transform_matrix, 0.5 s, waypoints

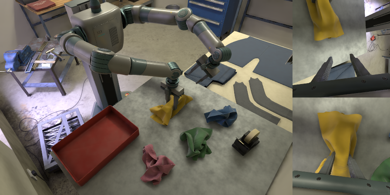R 694 -6 33, 4 0 -100, 100 1 4, 43. L 683 217 104, -50 -1 -87, -87 -1 50, 64. Base. Camera 1134 -585 887, -51 45 -73, 70 71 -5
right matrix: -0.009 0.999 0.041 0.694 1.000 0.009 -0.002 -0.006 -0.002 0.041 -0.999 0.033; gripper: 0.043
left matrix: 0.013 -0.867 -0.498 0.683 -1.000 -0.012 -0.006 0.217 -0.001 0.498 -0.867 0.104; gripper: 0.064
base: 0.000 0.000 0.000

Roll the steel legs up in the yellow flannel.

right matrix: -0.008 1.000 0.024 0.692 1.000 0.008 -0.001 -0.006 -0.001 0.024 -1.000 0.030; gripper: 0.033
left matrix: 0.013 -0.867 -0.498 0.683 -1.000 -0.011 -0.007 0.217 0.000 0.498 -0.867 0.104
